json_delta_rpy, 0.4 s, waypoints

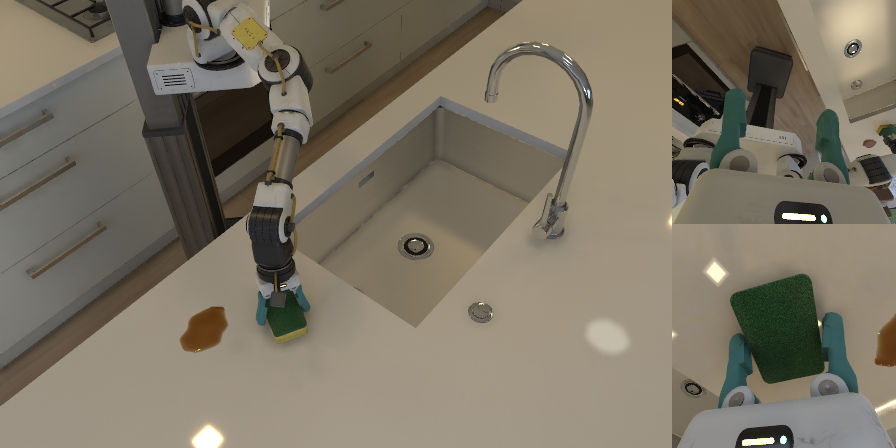R 171 -749 948, 1 -25 -97, -95 -31 7, 72. L 463 -38 1357, 0 0 -100, 0 -100 0, 72. Camera 277 -1438 1913, 1 68 -73, 100 -7 -5

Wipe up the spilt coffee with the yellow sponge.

{"right": {"position": {"x": 0.1, "y": 0.0, "z": -2.5}, "rotation": {"roll": -0.1, "pitch": 0.0, "yaw": 0.0}, "grip": 0.64}, "left": {"position": {"x": 0.1, "y": 0.3, "z": -0.1}, "rotation": {"roll": -0.1, "pitch": -0.1, "yaw": 0.0}}}
